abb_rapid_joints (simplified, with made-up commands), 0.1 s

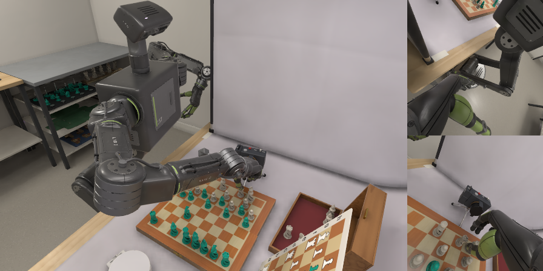R joints 99 52 -113 114 108 -31 -27, 424 -92 843, 5 14 -99, 26 95 14, 28, tips 15 25 124, 24 69 126, 7 69 125, -10 40 66, -22 39 59. L joints 85 137 -107 137 111 -98 -20, -16 346 856, -85 -20 -48, -49 63 60, 96, tips 15 12 123, 21 -106 124, 4 -106 125, -13 -107 122, -28 -104 102. Torso joints 320. Base. Camera 527 -740 1453, -30 78 -55, 94 35 -1
T_ROB_R: MoveAbsJ [99.1,52.1,-112.6,113.6,108.3,-30.7,-26.9], v10, fine, tool0;
T_ROB_R: g_MoveTo 28.2;
T_ROB_R: Set_thumb [14.8,25.5,124.3];
T_ROB_R: Set_index [24.0,68.7,125.7];
T_ROB_R: Set_middle [6.8,68.7,125.3];
T_ROB_R: Set_ring [-10.2,39.9,66.4];
T_ROB_R: Set_little [-21.6,39.3,59.4];
T_ROB_L: MoveAbsJ [85.0,136.6,-107.1,136.8,111.3,-98.3,-19.8], v10, fine, tool0;
T_ROB_L: g_MoveTo 96.0;
T_ROB_L: Set_thumb [15.0,12.0,123.1];
T_ROB_L: Set_index [21.1,-105.7,124.2];
T_ROB_L: Set_middle [4.0,-106.2,125.3];
T_ROB_L: Set_ring [-12.6,-106.9,121.5];
T_ROB_L: Set_little [-28.2,-104.4,102.2];
Set_torso [320.1];
Set_base [0.0,0.0,0.0];

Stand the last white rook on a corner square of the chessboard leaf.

T_ROB_R: MoveAbsJ [99.7,51.8,-108.8,106.9,113.6,-37.6,-31.5], v300, fine, tool0;
T_ROB_R: Set_thumb [14.9,25.5,124.3];
T_ROB_R: Set_index [23.9,69.2,125.7];
T_ROB_R: Set_middle [6.8,68.8,125.2];
T_ROB_R: Set_ring [-10.3,39.9,66.5];
T_ROB_R: Set_little [-21.3,39.4,59.5];
T_ROB_L: MoveAbsJ [85.0,136.6,-107.0,136.8,111.3,-98.3,-19.8], v10, fine, tool0;
Set_base [-0.1,0.0,0.0];
